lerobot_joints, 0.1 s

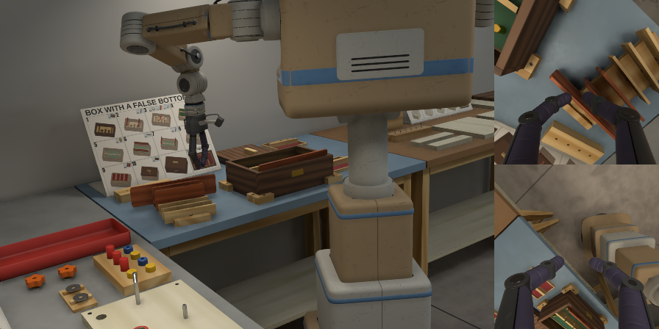R joints 116 35 -115 133 -69 9 15, 291 -236 1073, 0 0 -100, -99 16 0, 34, tips 0 -25 146, 0 25 147. L joints 86 73 -112 113 -66 -10 107, 270 436 934, -2 -1 -100, -93 37 1, 13, tips 0 16 146, 0 -14 147. Torso joints 630. Base. Camera -1376 326 1381, 96 -2 -27, -4 -100 -7
{"right_j1.pos": 116.3, "right_j2.pos": 34.6, "right_j3.pos": -114.7, "right_j4.pos": 133.1, "right_j5.pos": -69.1, "right_j6.pos": 9.2, "right_j7.pos": 14.9, "right_grip.pos": 27, "right_thumb_x.pos": 0.0, "right_thumb_y.pos": -25.5, "right_thumb_z.pos": 146.0, "right_index_x.pos": 0.0, "right_index_y.pos": 25.2, "right_index_z.pos": 146.8, "left_j1.pos": 85.9, "left_j2.pos": 72.9, "left_j3.pos": -112.2, "left_j4.pos": 113.4, "left_j5.pos": -66.3, "left_j6.pos": -10.2, "left_j7.pos": 106.5, "left_grip.pos": 11, "left_thumb_x.pos": 0.0, "left_thumb_y.pos": 15.6, "left_thumb_z.pos": 145.6, "left_index_x.pos": 0.0, "left_index_y.pos": -14.3, "left_index_z.pos": 146.5, "t1.pos": 630.0, "forward.pos": 0.0, "left.pos": 0.0, "turn_left.pos": 0.0}

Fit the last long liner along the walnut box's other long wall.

{"right_j1.pos": 116.3, "right_j2.pos": 34.6, "right_j3.pos": -114.7, "right_j4.pos": 133.1, "right_j5.pos": -69.1, "right_j6.pos": 9.2, "right_j7.pos": 14.9, "right_grip.pos": 27, "right_thumb_x.pos": 0.0, "right_thumb_y.pos": -26.3, "right_thumb_z.pos": 146.7, "right_index_x.pos": 0.0, "right_index_y.pos": 26.0, "right_index_z.pos": 147.0, "left_j1.pos": 84.3, "left_j2.pos": 77.6, "left_j3.pos": -110.9, "left_j4.pos": 108.6, "left_j5.pos": -65.0, "left_j6.pos": -9.3, "left_j7.pos": 115.4, "left_grip.pos": 11, "left_thumb_x.pos": 0.0, "left_thumb_y.pos": 15.2, "left_thumb_z.pos": 145.6, "left_index_x.pos": 0.0, "left_index_y.pos": -14.0, "left_index_z.pos": 146.4, "t1.pos": 630.0, "forward.pos": 0.0, "left.pos": -0.1, "turn_left.pos": 0.0}
